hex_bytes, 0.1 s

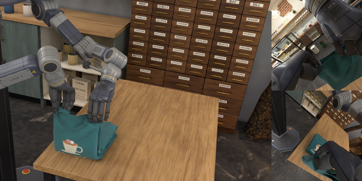R -234 602 1005, -5 98 -18, 25 19 95, 0, tips 16 45 122, 20 58 126, 3 56 125, -12 51 122, -28 53 109. L -93 601 967, -6 97 -22, 25 23 94, 0, tips 16 -42 122, 22 -57 125, 4 -56 125, -12 -51 122, -28 -53 109. Base. Camera 1642, 4 44 90, 100 -9 0

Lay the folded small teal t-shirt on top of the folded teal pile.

7FC82C81E80D7F7802FFF80080080080080080080080080080080080080080080080383081D800800800FFF800800800800800800800800800800800800800800800800800800
